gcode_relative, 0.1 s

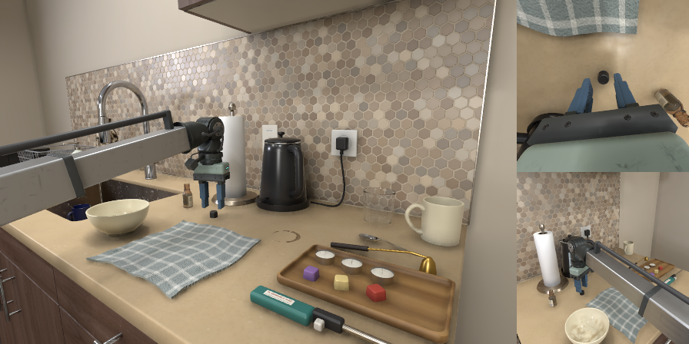R 707 663 42, 0 0 -100, -91 41 0, 40. Camera 724 -178 291, 14 97 -19, 99 -14 -2

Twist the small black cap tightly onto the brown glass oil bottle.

G91 G1 X0.0 Y0.4 Z-7.2 A0.0 B0.0 C0.0 S37.1
